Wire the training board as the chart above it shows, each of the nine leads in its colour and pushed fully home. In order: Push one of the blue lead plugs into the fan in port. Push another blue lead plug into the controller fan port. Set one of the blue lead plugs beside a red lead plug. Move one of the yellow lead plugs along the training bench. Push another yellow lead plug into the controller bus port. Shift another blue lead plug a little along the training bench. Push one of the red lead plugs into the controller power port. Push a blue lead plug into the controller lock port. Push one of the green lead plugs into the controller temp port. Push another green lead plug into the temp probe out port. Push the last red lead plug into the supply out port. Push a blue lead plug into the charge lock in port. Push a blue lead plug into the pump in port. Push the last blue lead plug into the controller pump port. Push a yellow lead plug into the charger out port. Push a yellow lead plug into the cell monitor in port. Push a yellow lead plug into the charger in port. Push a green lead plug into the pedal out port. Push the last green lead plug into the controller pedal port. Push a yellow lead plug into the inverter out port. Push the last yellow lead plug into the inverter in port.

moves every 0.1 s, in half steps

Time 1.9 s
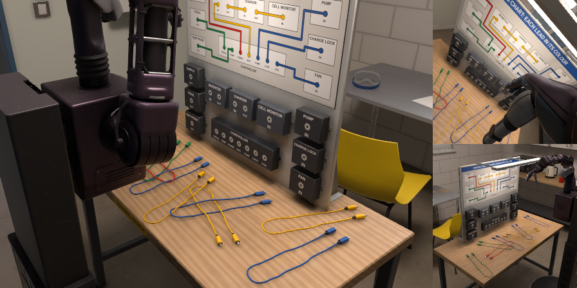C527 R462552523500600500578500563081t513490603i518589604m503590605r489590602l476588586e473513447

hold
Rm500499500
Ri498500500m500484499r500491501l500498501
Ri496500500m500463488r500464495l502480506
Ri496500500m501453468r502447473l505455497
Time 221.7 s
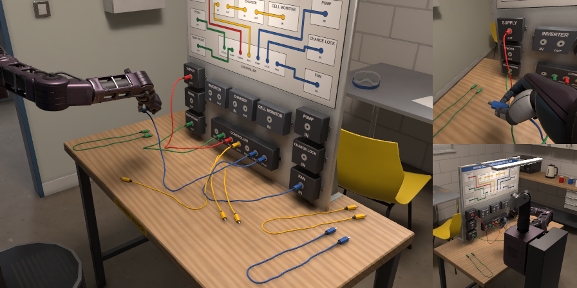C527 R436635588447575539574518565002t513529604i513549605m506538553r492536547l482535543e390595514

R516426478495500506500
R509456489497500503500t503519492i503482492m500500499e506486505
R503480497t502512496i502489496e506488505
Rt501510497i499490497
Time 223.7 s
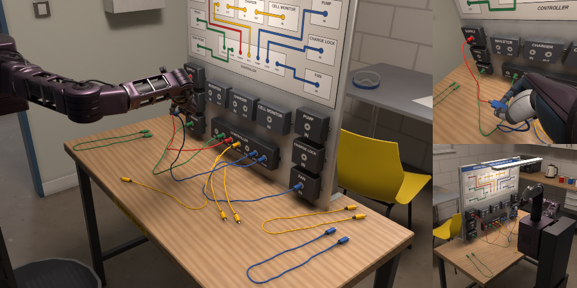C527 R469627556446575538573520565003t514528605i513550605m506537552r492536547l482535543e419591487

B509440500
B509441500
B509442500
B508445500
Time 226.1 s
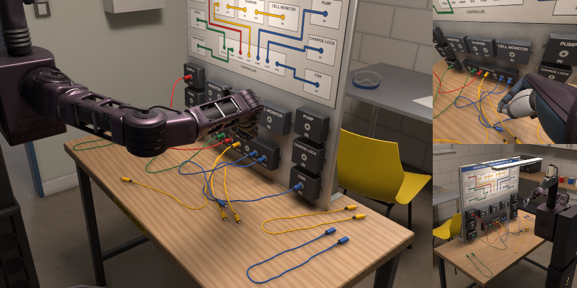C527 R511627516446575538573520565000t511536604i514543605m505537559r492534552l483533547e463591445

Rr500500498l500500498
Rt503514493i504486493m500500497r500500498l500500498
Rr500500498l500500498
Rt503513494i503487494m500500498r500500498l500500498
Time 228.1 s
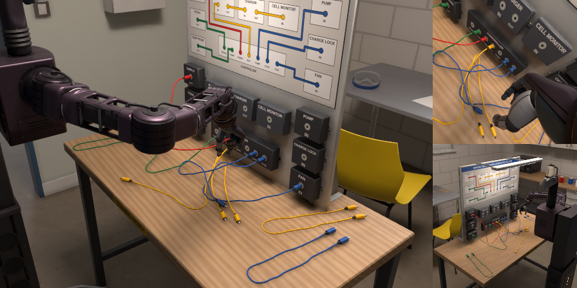C527 R506643521478597490566522572018t512518603i514561606m505537562r492534555l482533550e466593450

R477552520460478460500t500501501
R477552520462478459500i499499500
R477552520464476459500e518514536
R474554518464476457500t501501500i500499500e518520543
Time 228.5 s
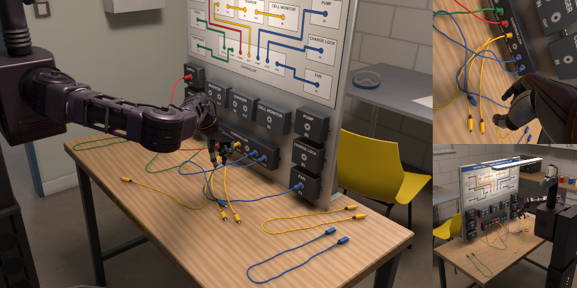C527 R502655524512592462560524576017t512519604i513560606m505536562r492534555l482533550e470596457

R476554518465476456500
R479566515474480456500i500499499
R485584511489486457500i499500500
R489588505502490466500i499500500
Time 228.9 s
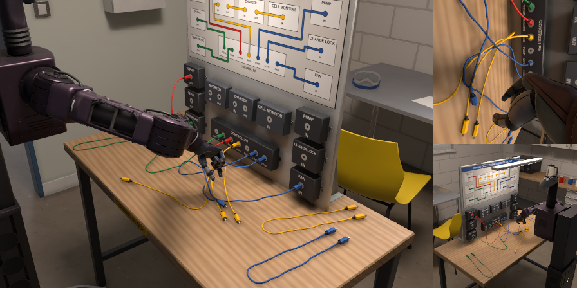C527 R499669526542578453557518580016t513519604i513559606m505536562r492534555l482533550e472603465

R496576499511494476500t500501500
R499548496512498486500
R499522498
Ri500499500
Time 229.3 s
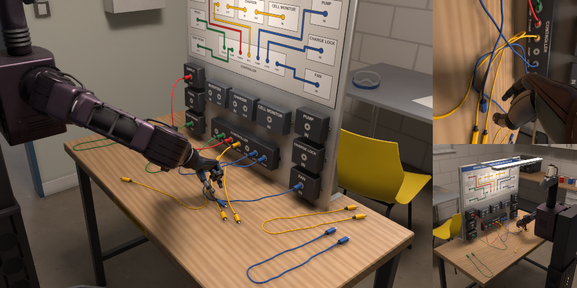C527 R500677526549576458557508582015t513520604i512559606m505536562r492534555l482533550e470610465

hold
R498498501
R499502498502502499500
R505512496503510497500
R513526494505522494500
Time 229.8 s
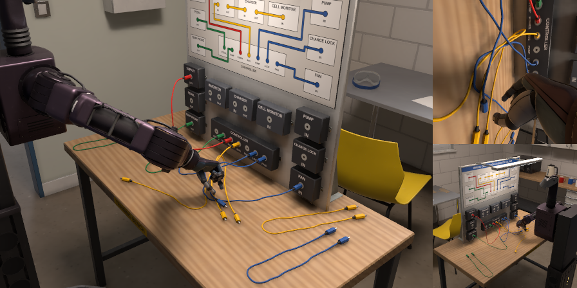C527 R500679525548576457561506579015t513520604i512559606m505536562r492534555l482533550e470611465

R520542492506530494500
R522550491508530493500e499530530
R517546493506522494500
R509536495
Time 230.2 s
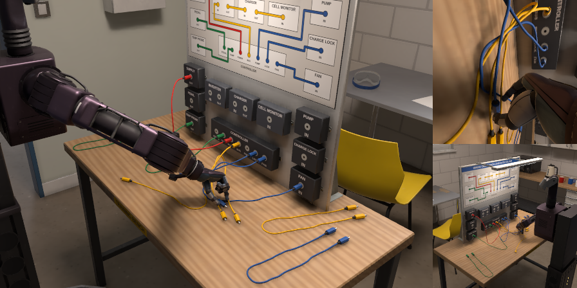C527 R504688524543577453574500567015t513520604i512559606m505536562r492534555l482533550e469617470

R503520497
hold
hold
Ri501500500
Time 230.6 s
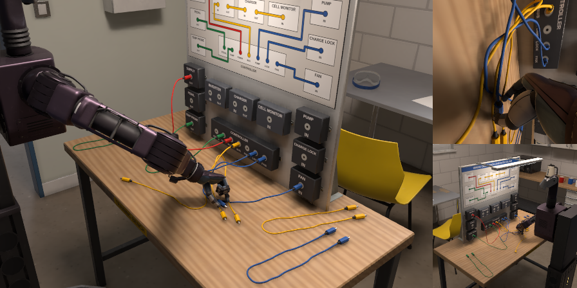C527 R504689524544577453574499567015t513520604i512558605m505536562r492534555l482533550e469618471

hold
R499496496498506501500
R500482494499514503500
R499482498501520504500e517474526
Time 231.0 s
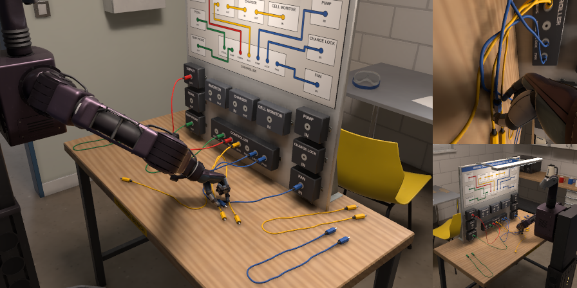C527 R505687523540577450578500563015t513520604i513559605m505536562r492534555l482533550e469618471

R501486497501524502500e534440556
R505494494497526499500e536432575
R508496491497528499500e525444568
R505506490498524501500e514466550
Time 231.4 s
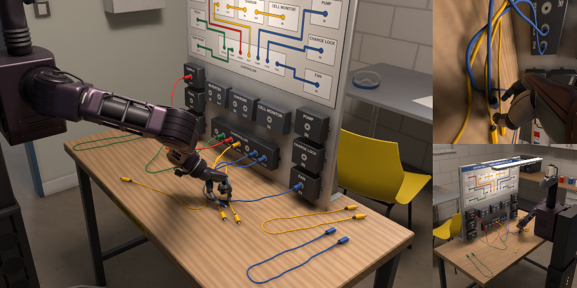C527 R505687521531577444587500549015t513520604i513559605m505536562r492534555l482533550e475607483

R505520490500520500500e504494532
R503526491500512500500
R501516496500506500500
hold
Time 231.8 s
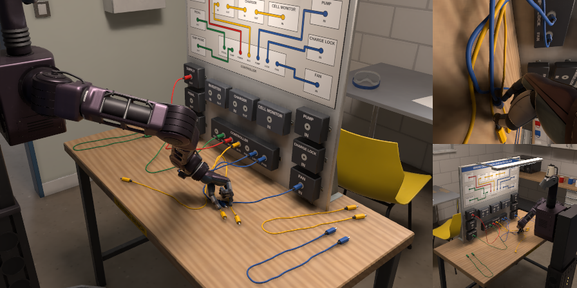C527 R506690520527577442591499542015t512520604i513558605m505536562r492534555l482533550e475607487

Rt501500501i500501500
hold
Rt501504500i500496500
Rt501505500
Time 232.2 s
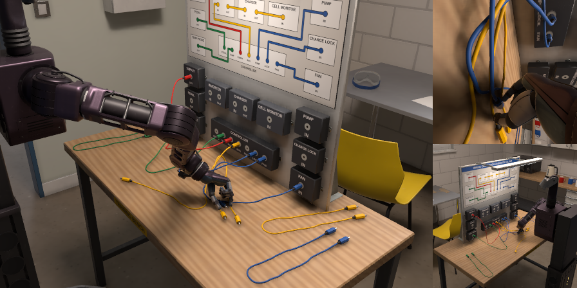C527 R506690520527577442591500542014t511521605i512558605m505536562r492534555l482533550e475607487

Rt501505500
Rt502505500i501494500
Rt502506500
Ri501494500
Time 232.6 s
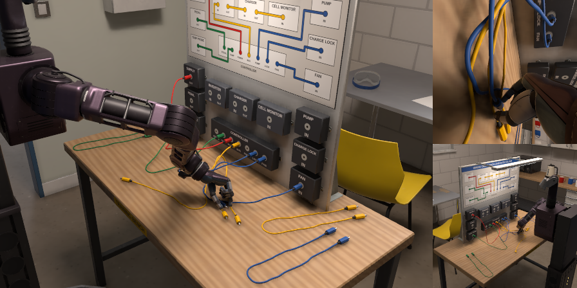C527 R506690520527577442591499542008t511525605i512556606m505536562r492534555l482533550e475607487

Rt501506500i500498500
Rt501506499
Rt501506499
Rt501506500
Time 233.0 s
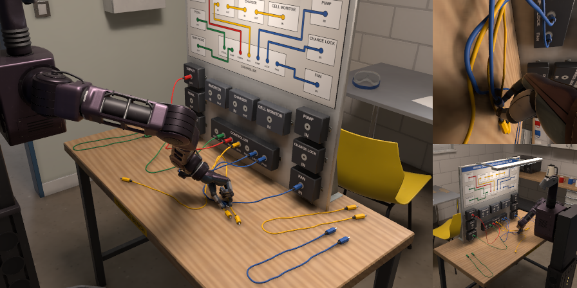C527 R506690520527577442591499542003t511531604i512556606m505536562r492534555l482533550e475607487

hold
Rt501505500
Rt501506499
Rt501506499
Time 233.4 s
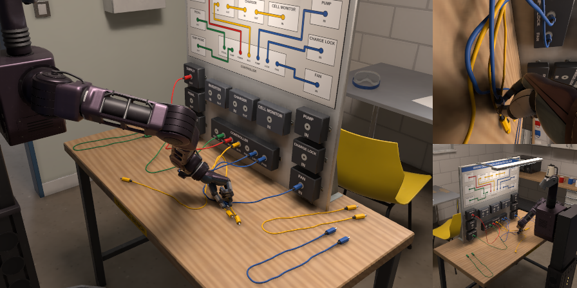C527 R506690520527577442591499542000t511535605i512556606m505536562r492534555l482533550e475607487

Rt502510497i502487497m500500499l500500499
Rt504518493i504479493m500500497r500500498l500500498
Rt504524488i505472489
Rm500500497r500500498l501500498
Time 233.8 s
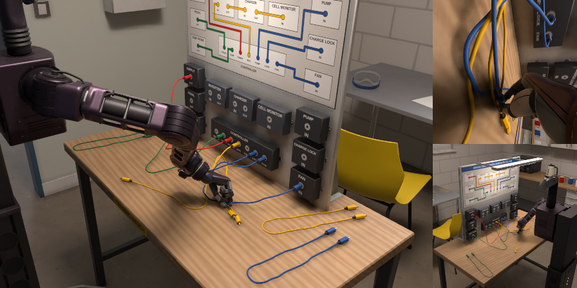C527 R507689520528577442591499542000t511538604i513555606m505536560r492534554l482533549e475607487

Rm500500497r500500498l501500498
R494506495t505521489r500500498
R494502495i505473489m500500497r500500498l500500498
R494496495
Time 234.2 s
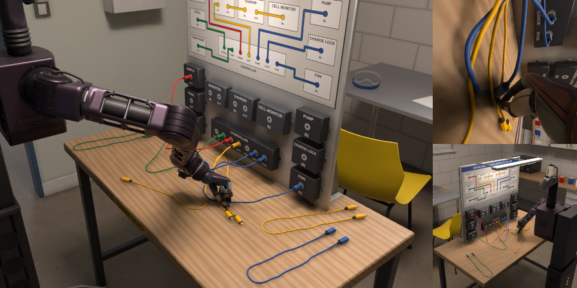C527 R506689520527577442591500542000t510544602i513549605m505537556r492534551l482533546e475607487

R497486497t505516492m500500498r500500498l500500498
R497472499i504480491m500500498r500500498e506474498
R496462501t503497503i500498501m500500507r500500505l500500505e509460508
R497470503t503498502
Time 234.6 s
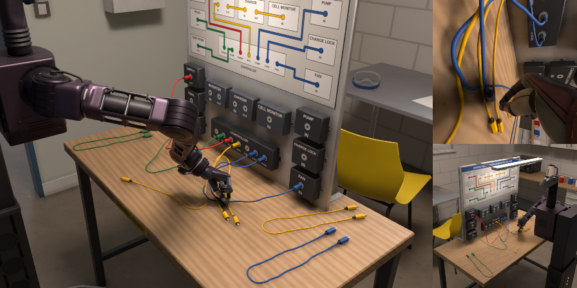C527 R506684519527577442591500542000t510540604i513549606m506536559r492534553l482533548e476602487

Ri501496500l500500504
Ri501493499
Rt502500499i501495498
Rt502503498i501493497m500500499r500500499l500500499
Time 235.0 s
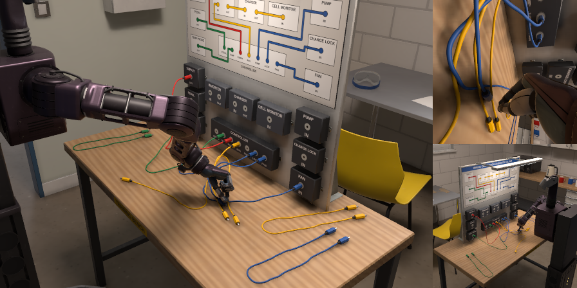C527 R506684520527577442591500542000t511538604i514546606m505537563r492534555l482533550e476601487

Ri501494498m500500497r500500498l500500498
Rr500500497
Rm500500497l501500498
Rm500500498r500500498
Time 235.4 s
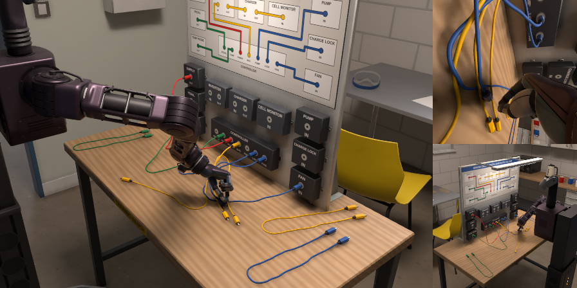C527 R506684520527577442591500542000t511538604i514546606m505537559r492534552l482533548e476601487

Ri500496498m500500498r500501498l500501499
Rt501504499l500501499
hold
Rt502503499i501496499
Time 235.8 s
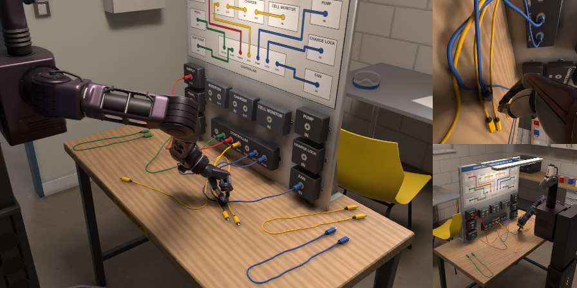C527 R506684520527577442591500542000t511538604i514546605m505537558r492535551l482534546e476601487

hold
hold
hold
hold
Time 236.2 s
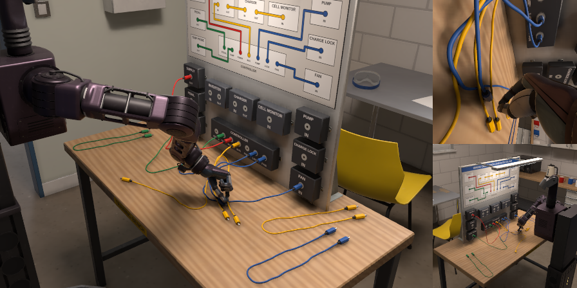C527 R506684520527577442591500542000t512537604i514546606m505537558r492535551l482534546e476601487

hold
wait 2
Rt501502499i500497499
Rt501497500i500502500m500500501r500499501l500500501
Rt501487500i499509500m500500503r500500502l500499502
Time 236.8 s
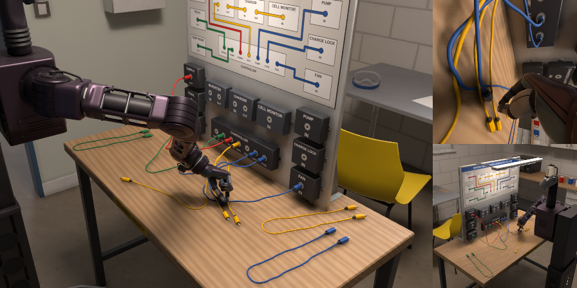C527 R506684520527577442591500542000t512536604i514546606m505537558r492535551l482534547e476601487

Rt501483500i499513500m500500505r500500502l500499503
Rt500485500i499511500m500499503r500500502
Rt500492500m500500502
Rr500500502l500500501
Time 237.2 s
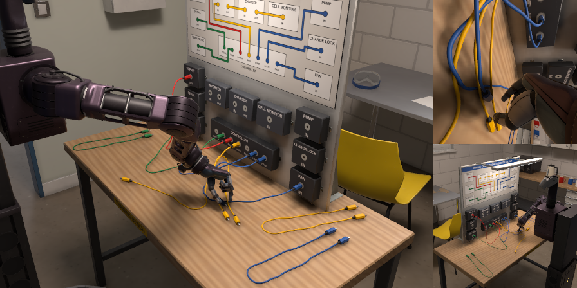C527 R506684520527577442591500542015t512520604i513559606m506536562r492534554l482533549e476601487

hold
R498494501r500500501
R498480501r500499501e503480503
R497468499t500501500e505466503
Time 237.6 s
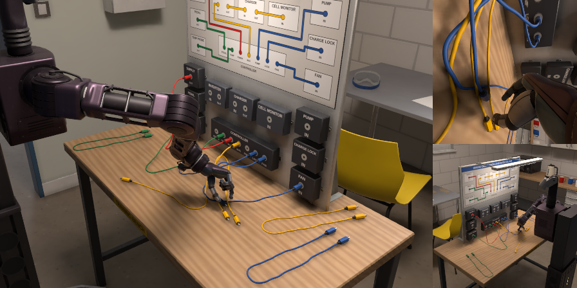C527 R506681520527577442591500542017t512519604i513560606m506537562r492534555l482533550e477599487

R497476499i500499500e504472505
Re501490497
R498498501
hold
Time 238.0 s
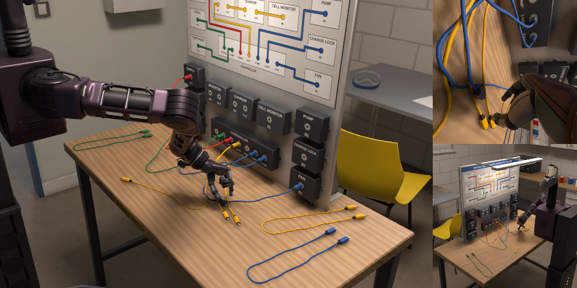C527 R506679519527577442591500542015t513520604i513559606m506537562r492533556l482533550e477596487

hold
B495500500
B482500500
B468499500
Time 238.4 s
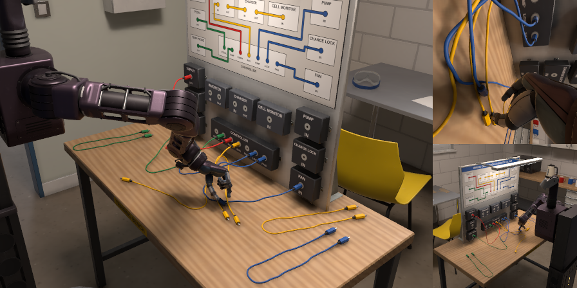C527 R503680517526577442591501542015t513520604i513559606m506537562r492533556l482533550e475596485

B463499499
B469499499
B484500500
hold
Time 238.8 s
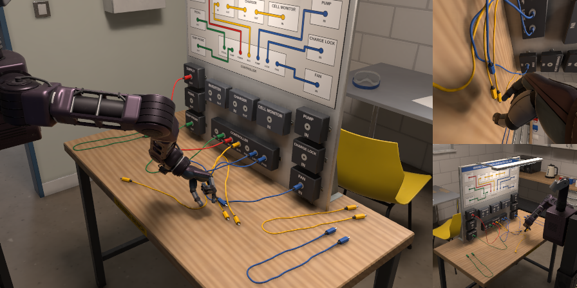C527 R493678509527577442591499542015t513520604i513559606m506537562r492533556l482533550e465596477

hold
hold
hold
hold
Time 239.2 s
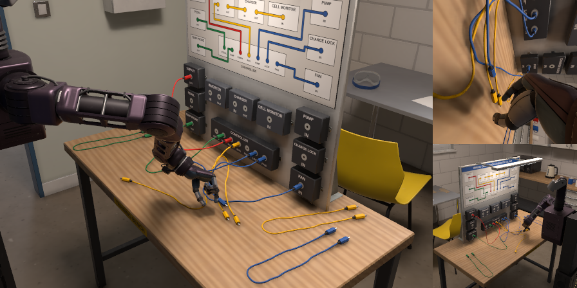C527 R494679510527577442591500542015t513520604i513559606m506537562r492533556l482533550e465596478

hold
hold
R512496519497504503500
R525490538496508508500
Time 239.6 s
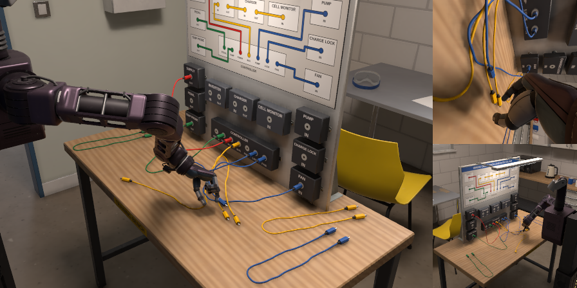C527 R496679512525577441591502541015t513520604i513559606m506537562r492533556l482533550e465596479

R537484558495510510500
R543484564495512512500
R537492558498510507500
R526500542501508502500
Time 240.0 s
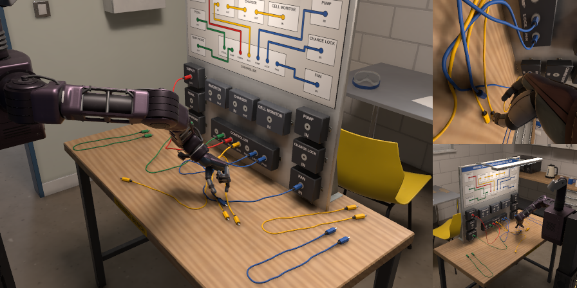C527 R503677523515576437594509533015t513520604i513559606m506537562r492533556l482533550e465597490

R511502522e496506526
Re498496515
R499498503
hold
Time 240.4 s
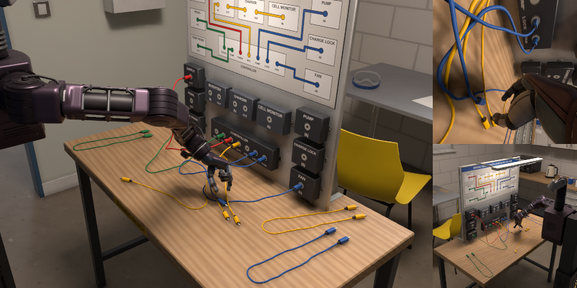C527 R505677525515577437594508532015t513520604i513559606m506537562r492533556l482533550e464597494

hold
R496504499499488496500
R495510497500474494500
R492518496502460493500
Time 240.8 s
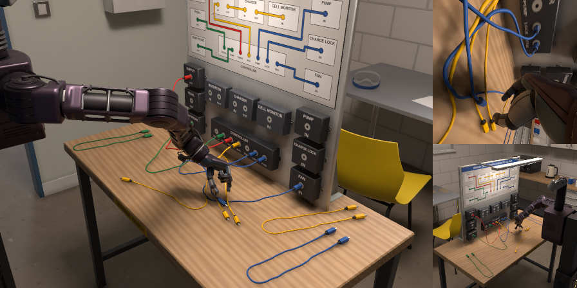C527 R505679525524576439590506543015t513520604i513559606m506537562r492533556l482533550e464597492

R491524499505452494500e504514451
R491532497506448494500e501528437
R492536496506452494500e497540436
R496540495505466494500e492546454
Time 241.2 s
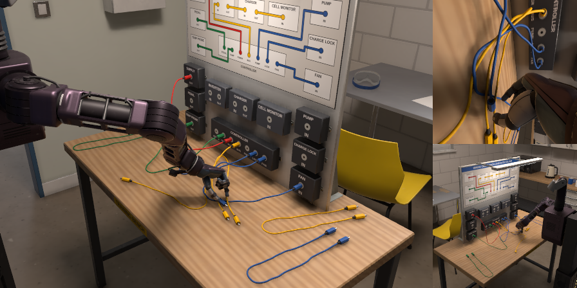C527 R504685525544576453572501569015t513520604i513559606m506537562r492533556l482533550e465602482

R500540494503482497500e490542469
R501526496e493530485
hold
Ri500501500
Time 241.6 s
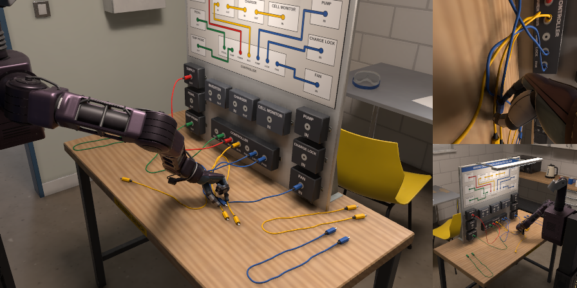C527 R504689525548576457568499573015t513520604i512558605m506537562r492533556l482533550e463607478

R499506498498500501500
hold
hold
R499504498t500504500i500496500
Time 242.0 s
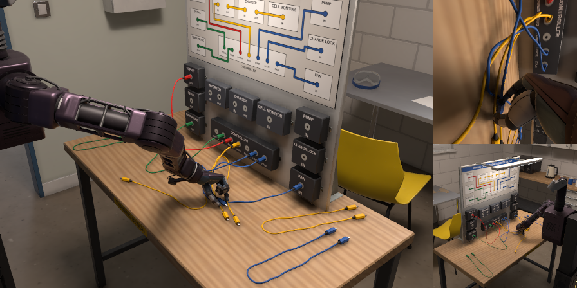C527 R504689525548576456568499573015t513520604i512558605m506537562r492533556l482533550e463608478

R499502498
hold
Rt500504500i500495500
Ri501495500
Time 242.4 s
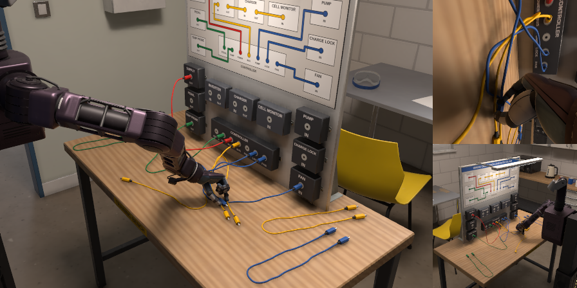C527 R505689525548576456568499573010t512524604i512556605m506537562r492533556l482533550e463607478

Rt500503500i501494500
Rt500504500i501493499
Ri501494499
Rt500504500i500497499
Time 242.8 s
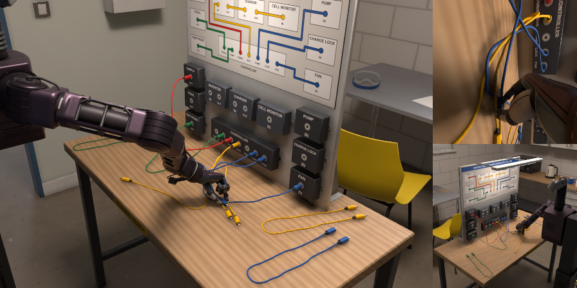C527 R505689525548576457568499573006t512527604i512555606m506537562r492533556l482533550e463607478

Rt500504500
R498502494t500504500
R499498496t500505500
R499492496t500502500
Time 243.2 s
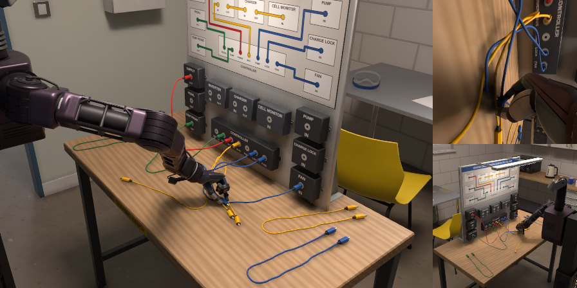C527 R505688525548576456568499573003t512531605i512556606m506537563r492533556l482533550e463607478

R497484497t501509497i502488497m500500499r500500499l500500499
R497470499t502518492i503480493m500500497r500500497l501500498
R498462501t503524489i504475490
R498472501m500500497r500500497l501500498
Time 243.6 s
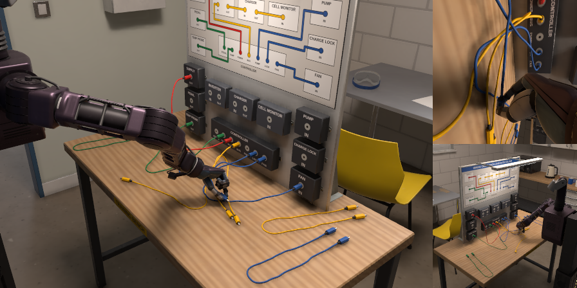C527 R505683524547576456568500573000t512532604i515553606m506537560r492533553l483533548e464604476

R498486501i504476490m500500497l500500498
Rr500500498l500500498
Rt506523489m500500497r500500498l500500498
hold
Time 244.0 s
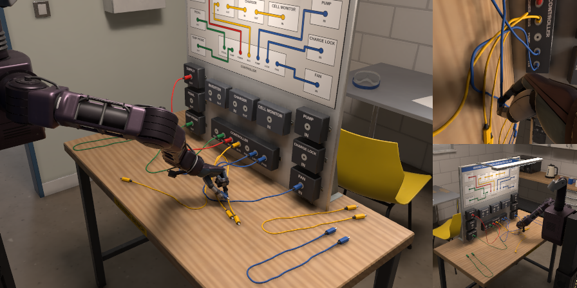C527 R505682524547576456568500573000t511532604i514552606m506537556r492533551l482533546e464603475

R496506501m500500498r500500498l500501498
R497518503502500499500m500500498r500500498
R497524503
R497524503
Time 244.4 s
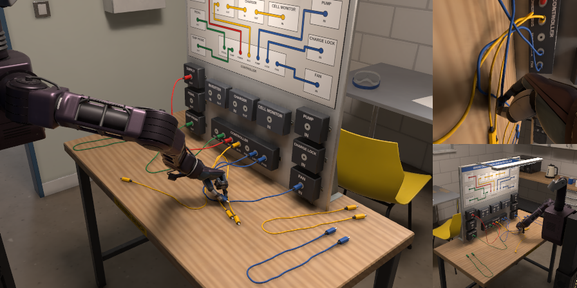C527 R504686525547577456568499573000t512532604i514552606m506537554r492533549l482534544e464605476

R496520501m500501498r499501499l500501499
hold
hold
hold
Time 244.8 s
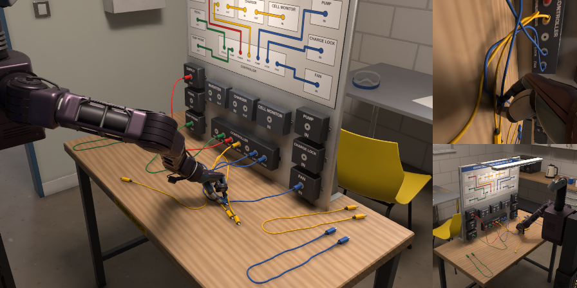C527 R504688525547577457568499573000t512532604i514552606m506538552r491534548l482535543e463607477

R498470501r500501499e505476496
R498440501496500501500
R501408502488500510500
R500394500482496516500
